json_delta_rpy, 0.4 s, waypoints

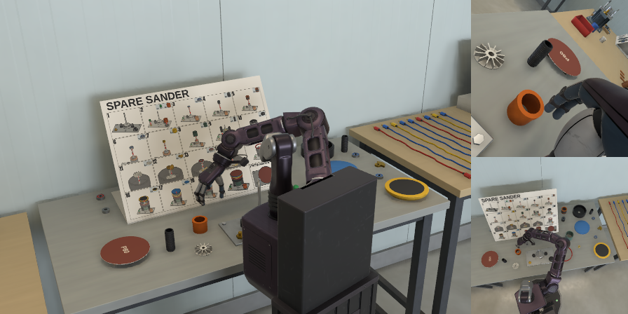R 461 -71 89, 0 0 -100, 10 100 0, 60, tips 13 3 105, 20 76 106, 5 76 105, -8 34 56, -18 33 51. Base. Camera -839 810 952, 73 -55 -42, -62 -79 -4

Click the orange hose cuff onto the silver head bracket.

{"arm": {"position": {"x": 11.1, "y": 42.5, "z": -17.6}, "rotation": {"roll": 0.0, "pitch": 0.2, "yaw": 11.2}, "grip": 0.75, "thumb": {"thumb_x": 0.1, "thumb_y": -0.2, "thumb_z": 0.0}, "index": {"index_x": -0.1, "index_y": -0.4, "index_z": 0.0}, "middle": {"middle_x": 0.0, "middle_y": 0.1, "middle_z": 0.6}, "ring": {"ring_x": 0.0, "ring_y": 0.0, "ring_z": 0.1}, "little": {"little_x": 0.3, "little_y": 0.0, "little_z": 0.2}}}
